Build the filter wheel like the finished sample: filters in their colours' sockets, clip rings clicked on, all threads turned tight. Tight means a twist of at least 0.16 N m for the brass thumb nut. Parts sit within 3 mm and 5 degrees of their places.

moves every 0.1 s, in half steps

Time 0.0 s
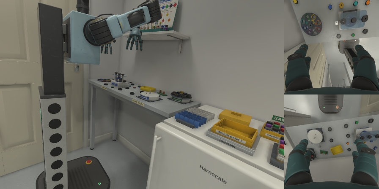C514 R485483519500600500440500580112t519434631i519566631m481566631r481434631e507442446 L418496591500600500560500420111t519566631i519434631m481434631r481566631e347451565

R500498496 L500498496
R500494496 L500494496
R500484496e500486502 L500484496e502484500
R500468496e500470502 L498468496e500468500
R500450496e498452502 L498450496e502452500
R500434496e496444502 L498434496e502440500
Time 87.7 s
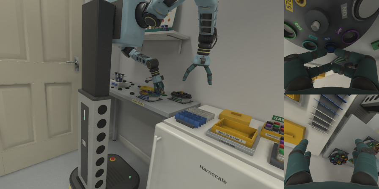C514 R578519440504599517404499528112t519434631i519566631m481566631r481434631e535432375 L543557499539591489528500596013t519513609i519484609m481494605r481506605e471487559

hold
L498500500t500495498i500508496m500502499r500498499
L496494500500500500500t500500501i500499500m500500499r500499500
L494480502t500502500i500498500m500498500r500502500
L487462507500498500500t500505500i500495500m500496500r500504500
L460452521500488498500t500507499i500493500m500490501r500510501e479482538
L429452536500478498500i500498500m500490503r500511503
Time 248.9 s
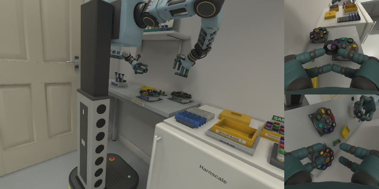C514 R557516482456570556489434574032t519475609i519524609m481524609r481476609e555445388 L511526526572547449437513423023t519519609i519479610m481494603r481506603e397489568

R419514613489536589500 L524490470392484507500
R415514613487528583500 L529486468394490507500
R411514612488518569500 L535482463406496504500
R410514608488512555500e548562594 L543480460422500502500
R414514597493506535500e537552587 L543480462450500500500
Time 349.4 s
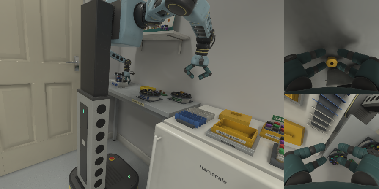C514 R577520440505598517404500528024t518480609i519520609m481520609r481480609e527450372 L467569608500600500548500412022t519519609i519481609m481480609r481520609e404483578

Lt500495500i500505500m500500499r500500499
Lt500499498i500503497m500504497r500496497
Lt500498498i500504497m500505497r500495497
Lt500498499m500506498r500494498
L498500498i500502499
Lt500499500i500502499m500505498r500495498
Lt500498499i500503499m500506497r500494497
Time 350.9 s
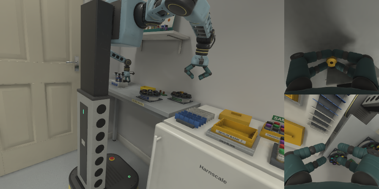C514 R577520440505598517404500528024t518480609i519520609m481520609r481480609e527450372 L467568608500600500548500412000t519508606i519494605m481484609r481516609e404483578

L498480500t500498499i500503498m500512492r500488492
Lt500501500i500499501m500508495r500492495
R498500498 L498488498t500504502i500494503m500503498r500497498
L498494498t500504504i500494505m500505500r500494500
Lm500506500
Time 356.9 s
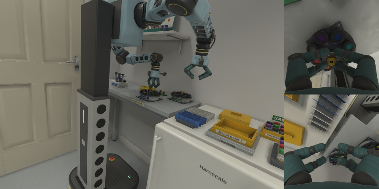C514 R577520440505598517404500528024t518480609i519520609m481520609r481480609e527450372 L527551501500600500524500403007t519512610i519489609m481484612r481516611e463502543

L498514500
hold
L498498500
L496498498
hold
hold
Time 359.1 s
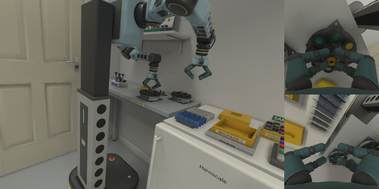C514 R577520440505598517404500528024t518480609i519520609m481520609r481480609e527450372 L523553496501600502400501497007t519512610i519489609m481484611r481516612e472490552

L474500502500644502500
L474500506500644502500
L477500508500644502500
L479500512500644504500
L481500516500642504500e516456525
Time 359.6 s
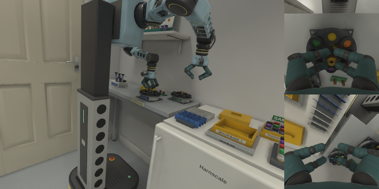C514 R577520440505598517404500528024t518480609i519520609m481520609r481480609e527450372 L520553497501600501439500580007t519512610i519489609m481484611r481516612e475484557

L485502515500628502500e516458521
L487502513500606502500
L489502509502572502500
hold
hold
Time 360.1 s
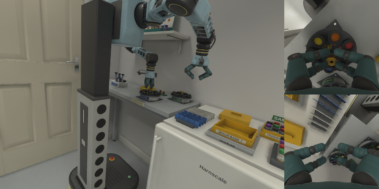C514 R577520440505598517404500528024t518480609i519520609m481520609r481480609e527450372 L519553499501600501492499600007t519512610i519489609m481484611r481516612e477477560

L492502501500506500500
hold
hold
L492500499t500506499i500493500m500521476r500479476
L492498499500494500500t500508500i500492500m500519478r500481477
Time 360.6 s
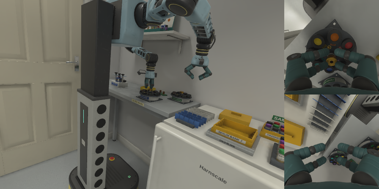C514 R577520440505598517404500528024t518480609i519520609m481520609r481480609e527450372 L519553499501600501493499600012t519515609i519486609m481484611r481516611e477477561

L492496497500482500500m500518479r500482478
L494496495500464500500i500496500m500517480r500483479
L495494492500436500500t500501500m500516481
L499494490500408500500r500484481
L503492492500382498500m500515483
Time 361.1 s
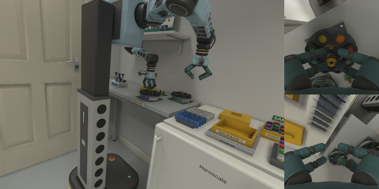C514 R577520440505598517404500528024t518480609i519520609m481520609r481480609e526450372 L519553498500600501460499592023t519520609i519481609m481483608r481516609e476480559

L507492493500364498500r500485483
L512492497500354498500m500515484r500486484e484534481
L512492503500348498500m500515484r500487485e483534483
L511500507500346498500m500496503r500508505e479536484
L509502509500348498500m500489507r500512508
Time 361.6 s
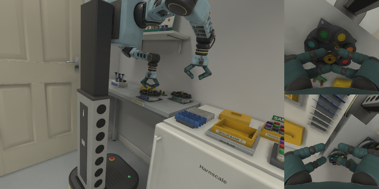C514 R577520440505598517404500528024t518480609i519520609m481520609r481480609e527449372 L521552498500600501402500519023t519520609i519480609m481492601r481508602e473487556

L505502510500348498500m500488508r500513508
L501502510500348498500
L497502508500348498500
L495504506500348498500m500497502e468540477
L496506504500350498500m500498501r500501501
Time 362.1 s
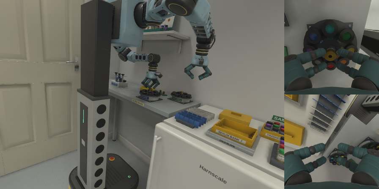C514 R577520440505598517404500528024t518480609i519520609m481520609r481480609e527449372 L522553500500600500431500427023t519520609i519480609m481481609r481519608e466495552

L496510502500350498500
L498512500500350498500
L496514498502348498500e468540456
L496514498502348500500e470536452
L496512500502352500500e472534452
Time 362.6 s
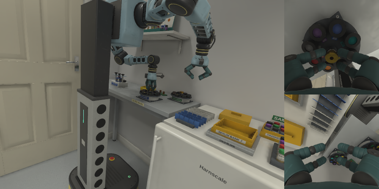C514 R577520440505598517404500528024t518480609i519520609m481520609r481480609e527450372 L522555500500600500525500403023t519520609i519480609m481480609r481520609e460503545

L498510500500366500500e472530450
L498506500500388498500e469530442
L498502500500424498500
L496500500
hold
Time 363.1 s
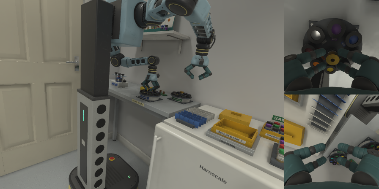C514 R577520440505598517404500528024t518480609i519520609m481520609r481480609e527450372 L522556500500600500575500434023t519520609i519480609m481480609r481520609e455508536

hold
hold
hold
L500500500500502500500t500495500i500505500m500505500r500495500e501502490
L502500500500504500500e501502484
L502498500500506500500t500495500i500505500m500505500r500495500e500504480
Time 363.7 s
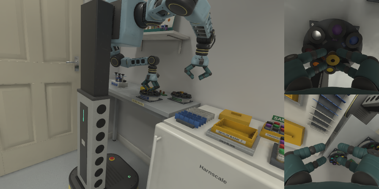C514 R577520440505598517404500528024t518480609i519520609m481520609r481480609e527450372 L522557500500600500576500434016t519516609i519483609m481483609r481517609e454509535

L502498500500508500500t500495500i500505500m500505500r500495500e499504484
L500498500500510500500t500495500i500505500m500505500r500495500
L498500500500510500500t500495500i500505500m500505500r500495500
L496500500502512500500t500495500i500505500m500505500r500495500
L496500500502516500500t500500499i500505500m500505500r500495500
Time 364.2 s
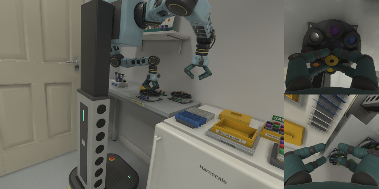C514 R577520440505598517404500528024t518480609i519520609m481520609r481480609e527450372 L523556500500600500571500430003t519510610i519490609m481490609r481510609e454509533

L496500500500532500500i500505500m500505500r500495500
L496498500500554500500t500498499i500502499m500502499r500499499
L498498498500590500500t500494497i500505495m500504496r500496496e521482538
L498498498500620500500t500492496i500507493m500506494r500493493e530472554
L498498500500640500500i500508493m500507494r500492493
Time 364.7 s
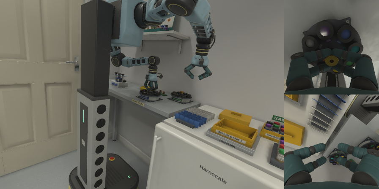C514 R577520440505598517404500528024t518480609i519520609m481520609r481480609e527450372 L523557500500600501537501407000t519507608i519493609m481494608r481507608e457507538

L496498500500650500500t500495496i500509493m500507494r500492494
L496498500500654500500t500494496i500510492m500509493r500490493e534462551
L496496500500656502500i500511492m500509493
L496496500500656502500
L496496500500656502500t500494496m500509493r500490493
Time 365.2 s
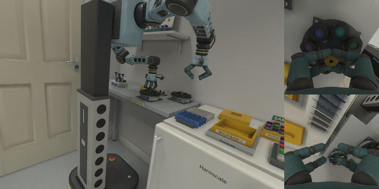C514 R577520440505598517404500528024t518480609i519520609m481520609r481480609e527450372 L523557500500600501441501419000t519505607i519494608m481495607r481506608e463500548

L496498500498656502500
L496498500500656502500
L496498500500656502500i500511492m500510493
L498498500500656500500
L498496500500656500500r500490492
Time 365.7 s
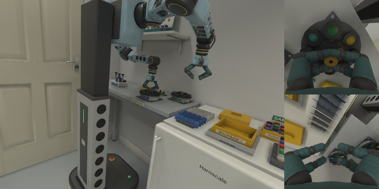C514 R577520440505598517404500528024t518480609i519520609m481520609r481480609e527450372 L523557500500600501400500509000t519503606i519496607m481495608r481505608e469493553

L498496500500656502500t500495497
L498498500500656502500r500489492
L498498498500656502500i500509493m500511492
L498498498500656502500e529456512
L496498498500654502500
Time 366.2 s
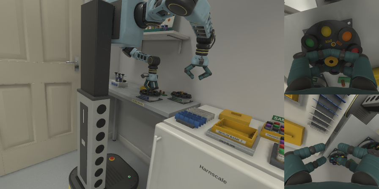C514 R577520440505598517404500528024t518480609i519520609m481520609r481480609e527450372 L523557500500600501448500586000t519503607i519496608m481495608r481506608e474485556

L496498498500638500500
L496498500500616500500t500496498i500507495m500506496r500493495
L496496500500578500500
hold
Lt500497498i500506496m500504497r500494496
